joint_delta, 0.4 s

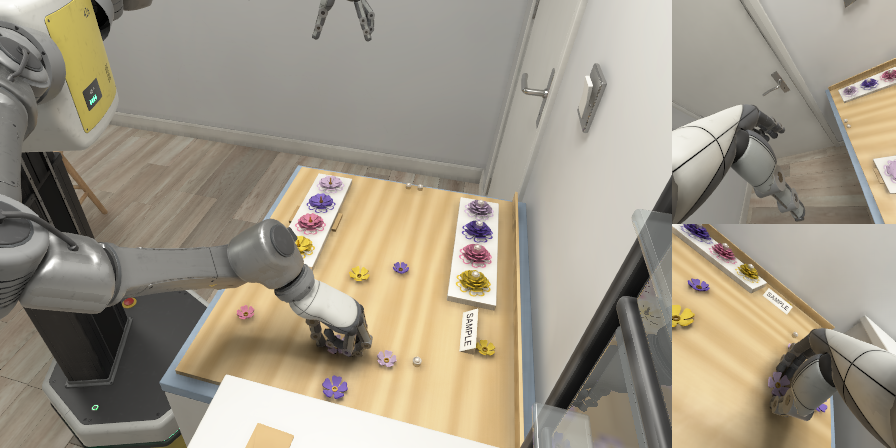R joints 42 84 -79 115 23 -49 96, 578 -458 28, 0 0 -100, 94 -34 0, 36, tips 14 23 134, 26 75 136, 7 75 135, -11 44 71. L joints 74 62 -53 123 62 -90 73, 642 189 336, 0 0 -100, -100 0 0, 104, tips 9 10 133, 25 -112 135, 6 -113 135, -11 -113 131. Torso joints 742. Base. Camera 524 -952 702, 8 77 -64, 100 -9 1

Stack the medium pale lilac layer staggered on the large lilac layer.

R522521509539528483479498t500502500i499499500m500500500r500500499 L500501500501500500500500 B500500500
